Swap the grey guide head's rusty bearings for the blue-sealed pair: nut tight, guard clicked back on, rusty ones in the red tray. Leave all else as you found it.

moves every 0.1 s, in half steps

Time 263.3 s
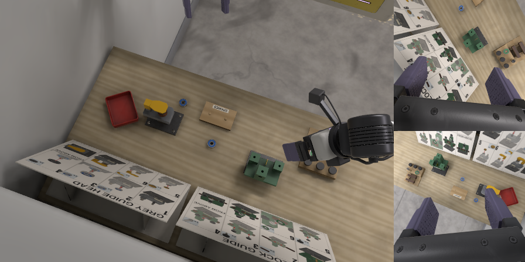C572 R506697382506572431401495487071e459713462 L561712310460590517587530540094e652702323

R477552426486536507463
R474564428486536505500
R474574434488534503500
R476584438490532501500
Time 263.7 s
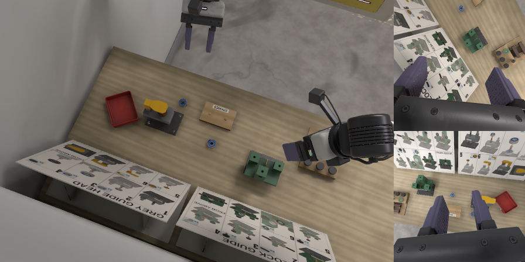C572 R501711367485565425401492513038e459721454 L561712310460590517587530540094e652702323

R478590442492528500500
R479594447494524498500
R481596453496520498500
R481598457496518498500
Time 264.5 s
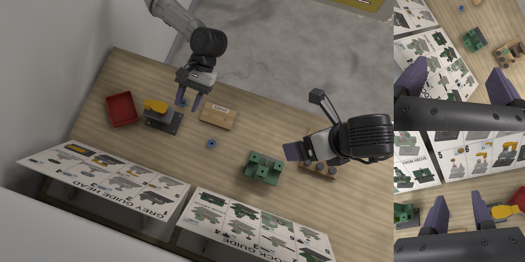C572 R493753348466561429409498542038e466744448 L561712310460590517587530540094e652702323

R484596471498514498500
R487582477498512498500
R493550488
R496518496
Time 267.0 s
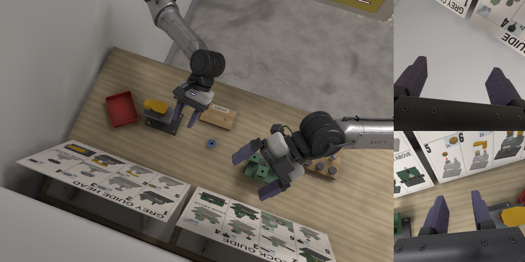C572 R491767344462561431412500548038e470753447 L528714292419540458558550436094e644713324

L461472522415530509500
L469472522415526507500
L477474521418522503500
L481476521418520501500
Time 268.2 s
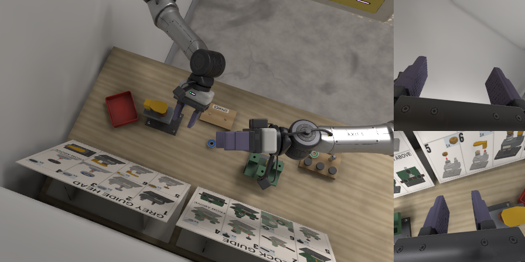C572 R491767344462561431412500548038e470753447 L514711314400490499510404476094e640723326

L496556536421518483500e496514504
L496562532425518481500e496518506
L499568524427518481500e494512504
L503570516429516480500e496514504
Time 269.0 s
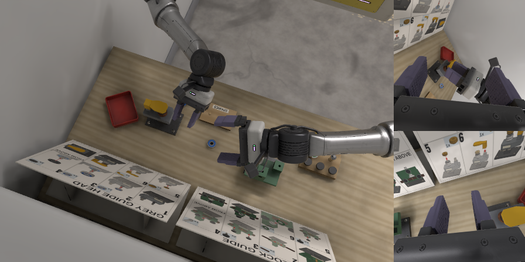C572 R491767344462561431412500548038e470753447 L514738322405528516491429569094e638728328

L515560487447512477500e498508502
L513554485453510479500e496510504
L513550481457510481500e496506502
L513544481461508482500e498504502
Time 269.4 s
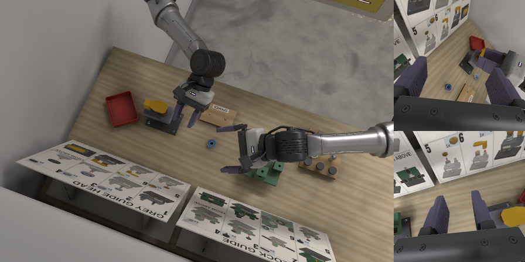C572 R491767344462561431412500548038e470753447 L517750319413548509489462592094e638730328

L513538481465508482500e496504502
L511532483469506484500e496504502
L511526485475504486500e498506502
L509520487479504489500e498504502
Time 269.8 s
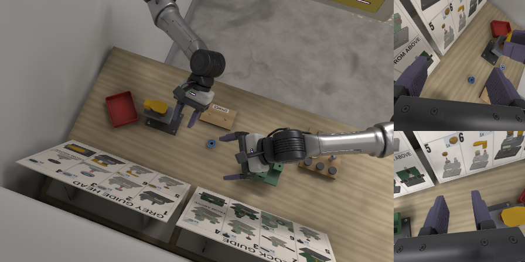C572 R491767344462561431412500548038e470753447 L520759314420561499491490599094e637732329

L507514488485504491500e498502502
L504510492488502493500e500504502
L504506494e500502500
L502504498498500500500
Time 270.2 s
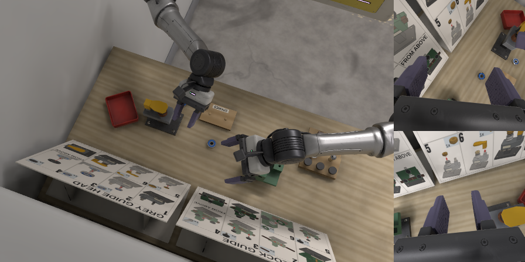C572 R491767344462561431412500548038e470753447 L521761312424564495493499600094e637732329

L500500498498500500500
hold
hold
hold
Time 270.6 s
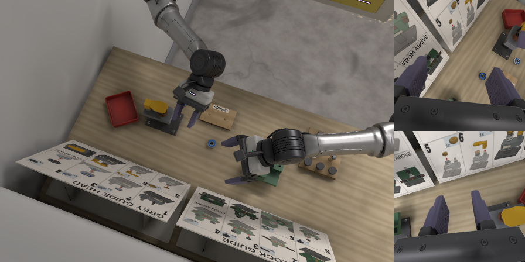C572 R491767344462561431412500548038e470753447 L521761312424564494493500600094e637732329

B500500495
B500499482
B500497466
B500496451
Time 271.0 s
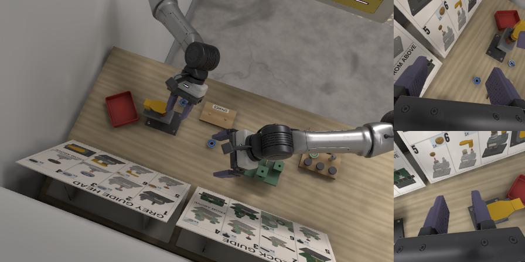C572 R483767353457561433416500554038e470753454 L512761319423564500500500600094e631732328

B500496440
B501496433
B501495431
B500495432
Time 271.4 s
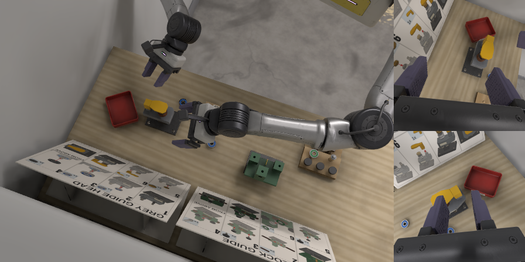C572 R465767381445561443428500569038e472753482 L486761342425564515520500598094e605732327

B501496437
B502497447
B501498460
B500498475
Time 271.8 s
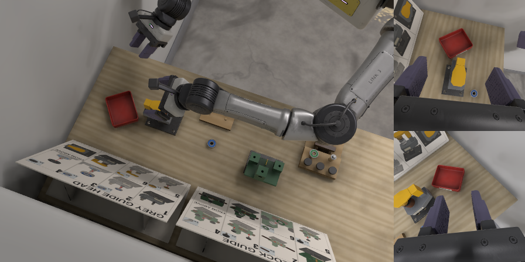C572 R456767401438561451438500579038e478753504 L471761360428564525533500594094e584732329

B500499490
hold
hold
hold
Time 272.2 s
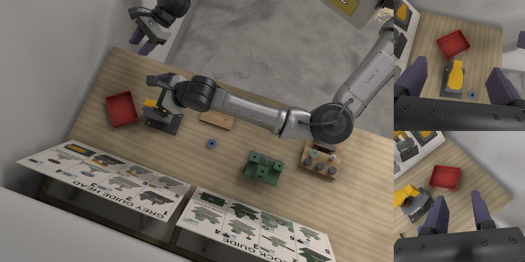C572 R455767404437561452440500580038e479753506 L470761362428564526534500594094e582732330

hold
hold
hold
hold
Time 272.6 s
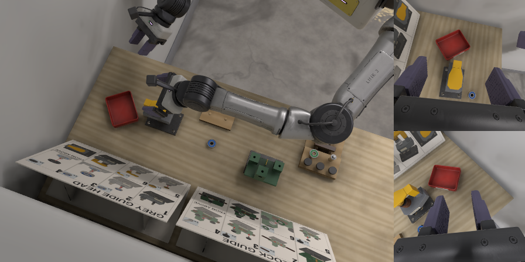C572 R455767404437561453440500580038e479753506 L470761363428564526534500594094e582732330

L498504502500500500460
L486522507500500500460
L471544512500500500460
L463556518
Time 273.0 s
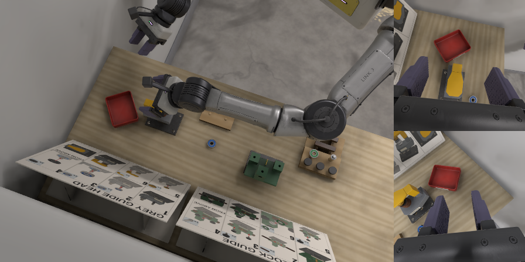C572 R455767404437561453440500580038e479753506 L467766364428564526535500594091e580734333

L463558518500500500460
L467554516500500500464
L473548512
L481538509
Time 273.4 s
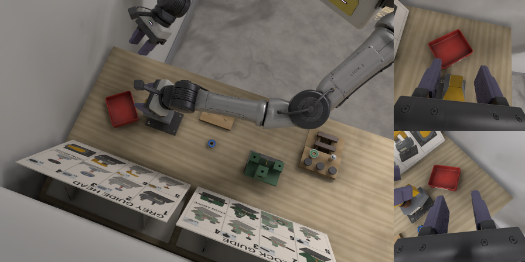C572 R455767404437561453440499580038e479753506 L459779368428564527535500594050e573740342

L486532505
L488528503
L490528503
L496518502
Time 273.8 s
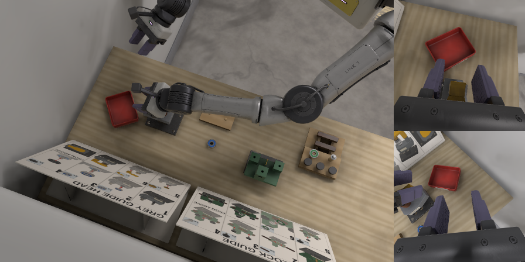C572 R455767404437561453440500580038e479753506 L457784368428564527535500594046e570743348

hold
L500500500
L500500500500500500460
L500500500500500500460
L500500500500500500460
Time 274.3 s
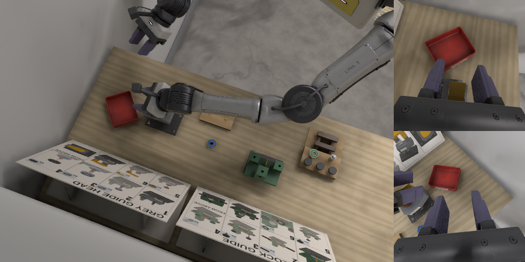C572 R455767404437561453440500580038e479753506 L457785369428564527535500594046e570743348

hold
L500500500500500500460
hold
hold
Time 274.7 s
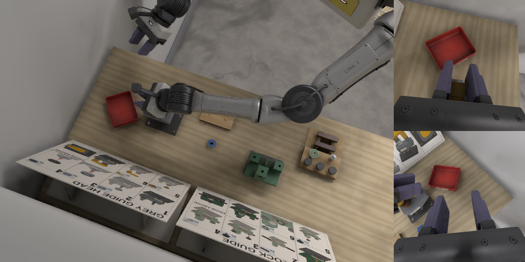C572 R455767404437561453440500580038e479753506 L457785368428564527535500594023e570743348

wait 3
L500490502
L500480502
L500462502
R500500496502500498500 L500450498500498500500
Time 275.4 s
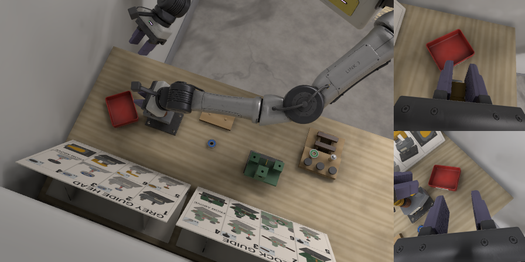C572 R455767404437561452440500580038e479753506 L457781368428564527535500594022e570741347

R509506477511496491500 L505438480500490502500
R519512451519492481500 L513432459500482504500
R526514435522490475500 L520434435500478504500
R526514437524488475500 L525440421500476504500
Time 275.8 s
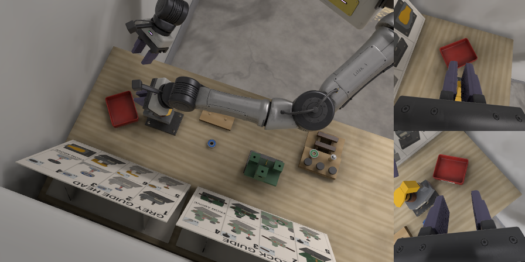C572 R458769395447573458436498577038e477755494 L459767360424563518524501597006e575734338

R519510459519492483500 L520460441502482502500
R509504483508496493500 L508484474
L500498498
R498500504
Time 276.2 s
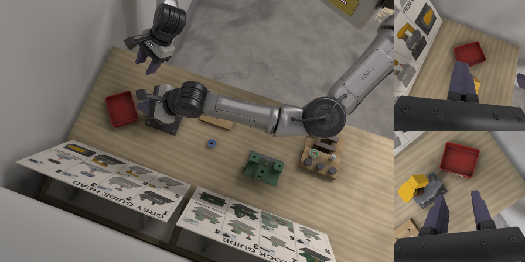C572 R461771390455581462432497574038e477755486 L462762353422562512516500599000e578732333

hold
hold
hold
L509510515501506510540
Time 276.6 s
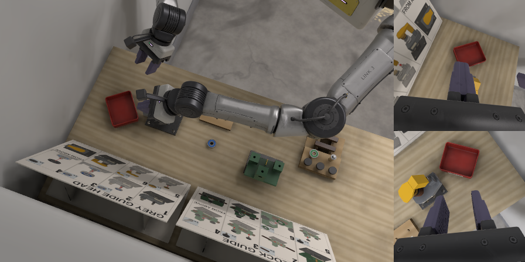C572 R461771390455581462432497574038e477755486 L462762353422562512516500599000e578732333

L520520529505514520540
L526528534506516524540
L524526536504516524540
L524526534504516524540
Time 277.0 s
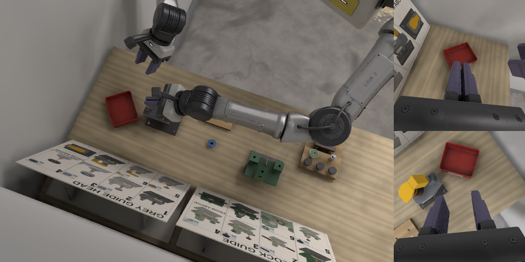C572 R461771390455581462432497574038e477755486 L466766359416550522525500597002e585741331

L524522532504516524540
L517516519503510514532
hold
hold
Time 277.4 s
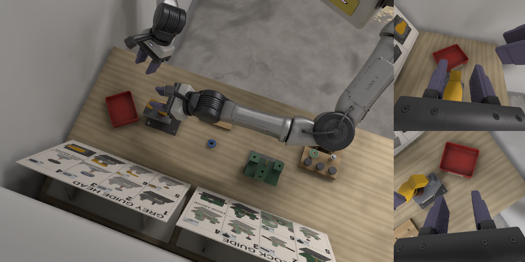C572 R461771390455581462432497574038e477755486 L470770364412538530533502594038e589746330

hold
L484518505
L467534512500498498500
L465534514
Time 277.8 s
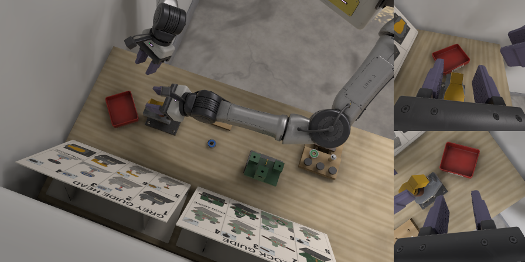C572 R461771390455581462432497574038e477755486 L466774365413538530533502594048e586747333

L475528508
L482526503
L484522505
L490514505
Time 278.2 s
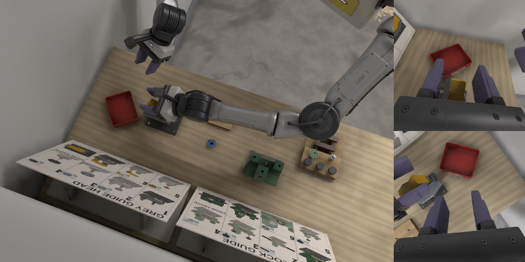C572 R461771390455581462432497574038e477755486 L461779366413538530533502594048e581747338

hold
L500502498
L500500498500500500460
L500500500500500500460
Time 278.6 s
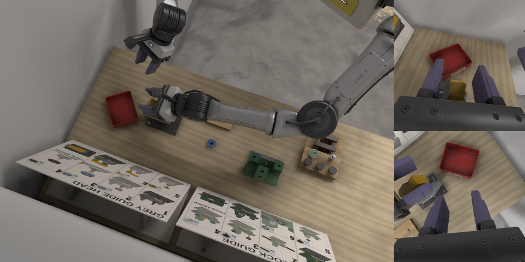C572 R461771390455581462432497574038e477755486 L461780367413538530533501594048e581748339

L500500500500500500460
hold
L500500498500500500460
L500500500500500500466
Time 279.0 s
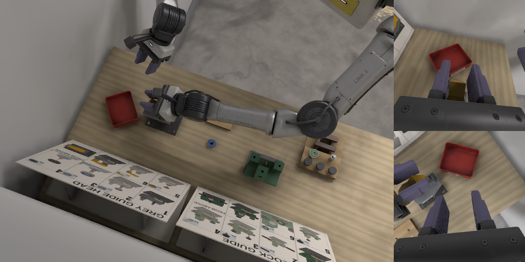C572 R461771390455581462432497574038e477755486 L461780367413538530533502594025e581748339

L500500500
hold
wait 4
L500492500
L500480500
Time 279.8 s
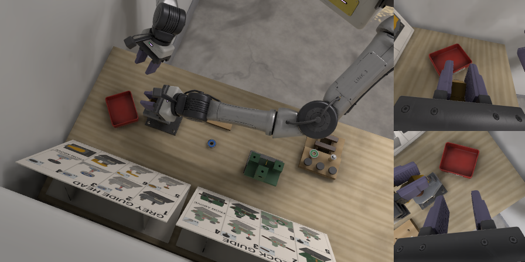C572 R461771390455581462432497574038e477755486 L461780367413538530533501594022e581747339

L500462498e499476486
L500448496500496498500
L506436474500488494500
R502502496502500498500 L511430451500480492500
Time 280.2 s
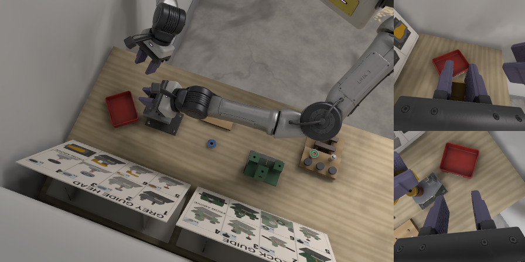C572 R461771390455581462432497574038e477755486 L461769365412540526529501596022e582743335

R511506477511496491500 L519432425500474492500
R519510453519492481500 L524438411500474492500
R524512441523490477500 L524442401500474492500
R526512439523490477500 L524444403500474492500
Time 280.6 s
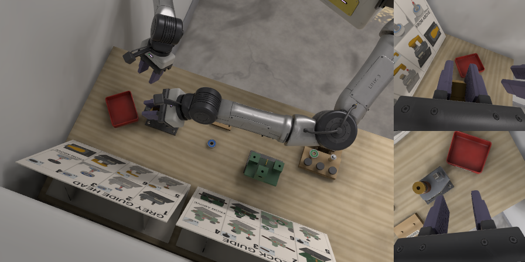C572 R464773382466589470429496570038e477754474 L466755346411545509510499599022e588738328

R526510443523490477500 L524446407501474490500e522458469
R526510443524488475500 L526444407499474490500
R524510441524488475500 L526442403499474490500
R523512445524490475500 L526444405500474492500
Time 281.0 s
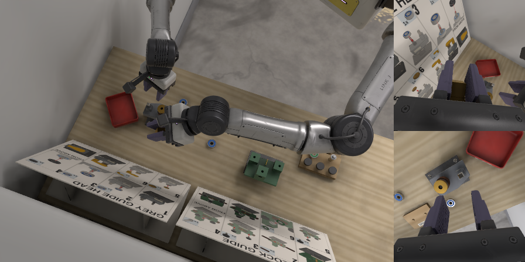C572 R470775369485598485422498563038e479752455 L472743326415552492490499600022e592729322

R521522457523490477500 L524446411500474492500
R516528469521490479500 L521454421500478492500
R509520485515494487500 L513472455500486496500
L505490484
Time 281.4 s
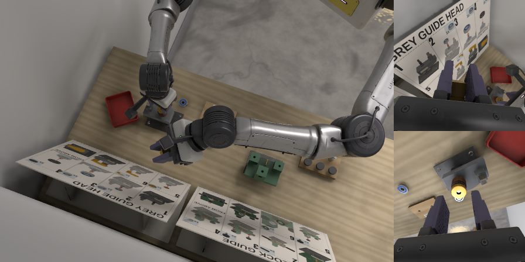C572 R473780362500600500418500558038e483749442 L476733310420556480475500597022e594722319

R500500502
hold
R500502498
R500516500
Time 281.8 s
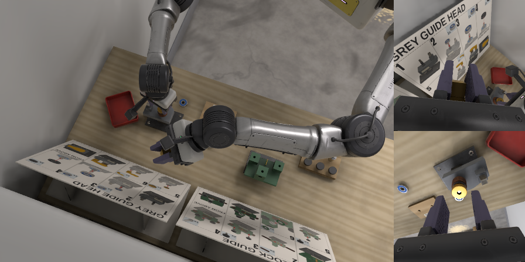C572 R473780362500600500418500558038e483749442 L476733310420556479475500597022e594722319

R500530502
R500532502
R500528500
R500524500
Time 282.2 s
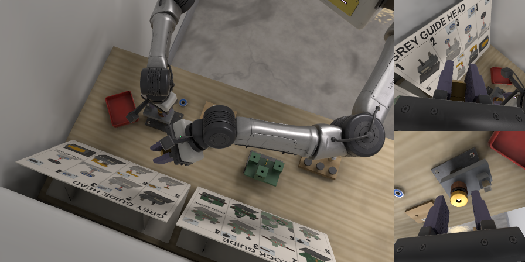C572 R473786362500600500418500558038e484751442 L476733310420556479475500597022e594722319

R500522502
R500514502
hold
hold
R500498498500500500462
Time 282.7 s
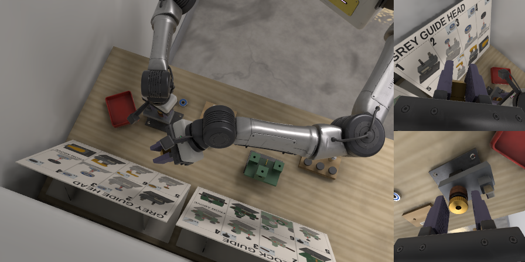C572 R473789363500600500418500558038e485752443 L476733310420556479475500597022e594722319

hold
hold
hold
hold
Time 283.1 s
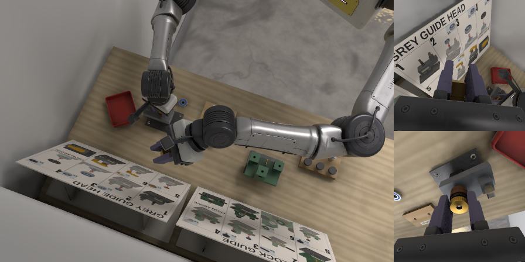C572 R473789362500600500418500558027e485752443 L476733310420556479475500597022e594722319

hold
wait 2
R500500500500456500500
R500500500500412500500
R500500500500394500500
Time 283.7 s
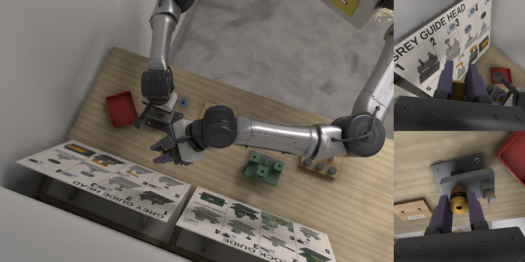C572 R473789362500600500408500539027e484750443 L476733310420556479475500597022e594722319

R500500500500394500500e490484503
R500500500500394500500
R500500500500394500500
R502500500500394500500
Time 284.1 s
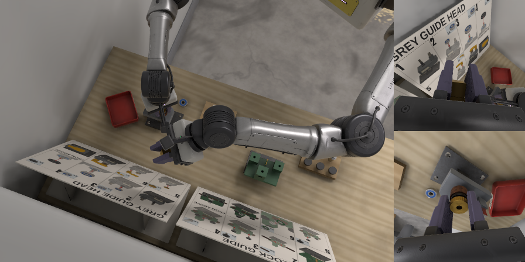C572 R473789362500600500412500453027e481746444 L476733310420556479475500597022e594722319

R502500500500396500500
R502500500500396500500e494488502
R502500502500394500500
R502500502500392500500
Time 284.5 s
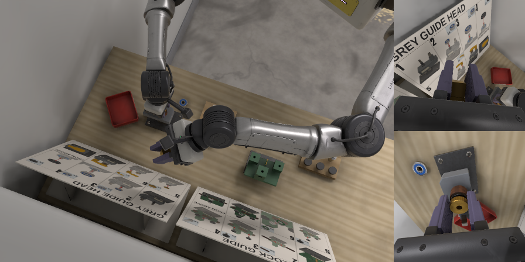C572 R473789362500600500462500407027e479743444 L476733310420556479475500597022e594722319

R502500502500394500500
R502500502500394500500
R504500502500396500500
R502500502500394500500
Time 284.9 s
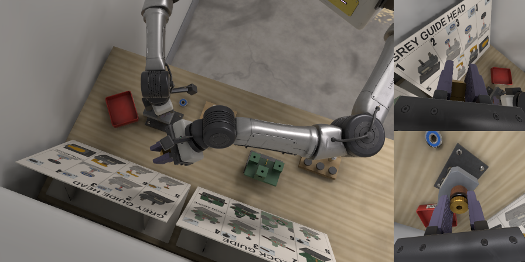C572 R473789362500600500548500412027e478739444 L476733310420556479475500597022e594722319

R502500504500394500500e496492500
R502500504502396500500
R502500504502402500510
R502500504500438500509
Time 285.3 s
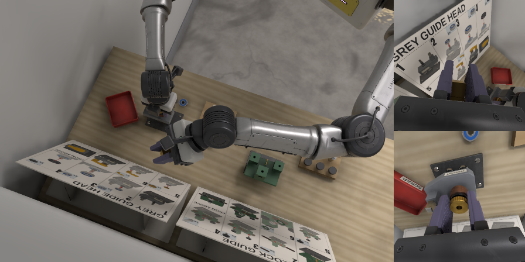C572 R473789362500600500596500471027e477737444 L476733310420556479475500597022e594722319

R502500504500478500500
R502500504502496500500
hold
hold
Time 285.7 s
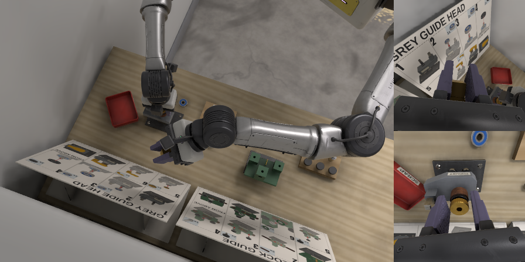C572 R474789363500600500598500481036e477736444 L476734310420556479475500597022e594722319

R498500498500508500500
R500500500500546500500
R500500500500588500500
R500500500500606500500
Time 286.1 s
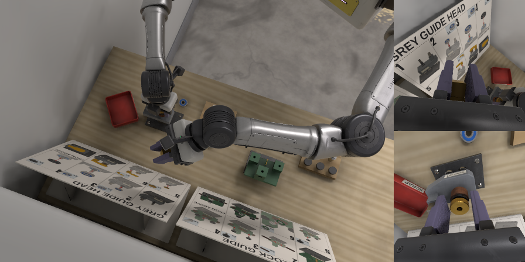C572 R473789362500600500586500449036e477737444 L476733310420556479475500597022e594722319

R500500500500608500500
R500500500500608500500e508522500
R500500500500610500500
R502502500500610500500
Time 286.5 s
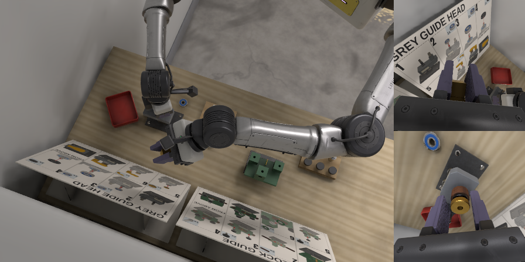C572 R473789362500600500532500405036e479741444 L476733310420556479475500597022e594722319

R500500500500608502500
R500500500500608500500
R500500500500608500500
R498500500500608500500
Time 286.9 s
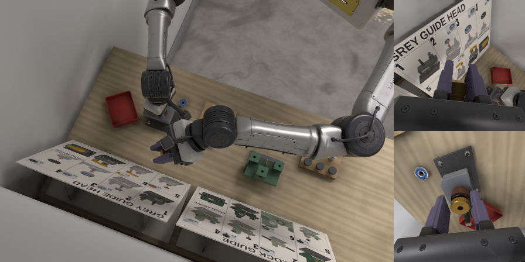C572 R473789362500600500444500417036e480744444 L476733310420556479475500597022e594722319

R500500500500608500500
R500500500500610500500e512524499
R502500500500610500500
R502502500500610500500
